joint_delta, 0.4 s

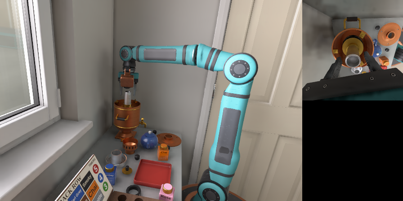R joints -7 -4 99 0 85 -121, 610 64 275, 0 0 -100, -79 -62 0, 64. Camera -66 806 558, 54 -79 -30, -81 -58 8

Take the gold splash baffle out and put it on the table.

R500502558500440500500
